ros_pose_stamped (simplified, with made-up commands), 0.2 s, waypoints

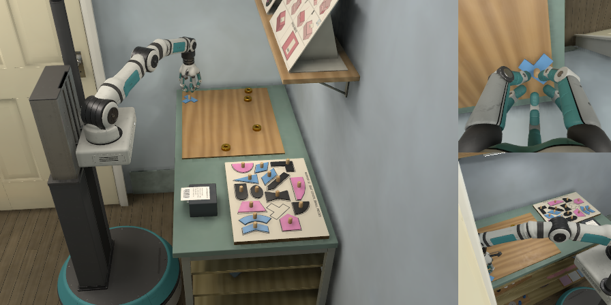R 407 662 82, -1 0 -100, -42 91 1, 33, tips 0 -24 147, 23 -8 146, 15 20 146, -14 20 146, -23 -7 146. Base. Camera 444 -1616 1353, 6 80 -60, 100 -8 -1
pose: {position: {x: 0.4065, y: 0.6619, z: 0.0822}, orientation: {x: 0.215, y: -0.977, z: -0.003, w: 0.003}}
gripper: {position: 0.0328}
thumb: {thumb_x: 0.0000, thumb_y: -0.0242, thumb_z: 0.1466}
index: {index_x: 0.0232, index_y: -0.0080, index_z: 0.1464}
middle: {middle_x: 0.0145, middle_y: 0.0197, middle_z: 0.1461}
ring: {ring_x: -0.0145, ring_y: 0.0198, ring_z: 0.1462}
little: {little_x: -0.0233, little_y: -0.0072, little_z: 0.1463}
base: {forward: 0.0000, left: 0.0000, turn_left: 0.000}

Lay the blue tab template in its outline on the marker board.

pose: {position: {x: 0.4070, y: 0.6648, z: 0.0819}, orientation: {x: 0.215, y: -0.977, z: -0.006, w: 0.002}}
thumb: {thumb_x: 0.0000, thumb_y: -0.0247, thumb_z: 0.1465}
index: {index_x: 0.0229, index_y: -0.0080, index_z: 0.1463}
middle: {middle_x: 0.0145, middle_y: 0.0196, middle_z: 0.1461}
ring: {ring_x: -0.0147, ring_y: 0.0202, ring_z: 0.1463}
little: {little_x: -0.0241, little_y: -0.0074, little_z: 0.1462}
base: {forward: 0.0001, left: 0.0010, turn_left: 0.001}
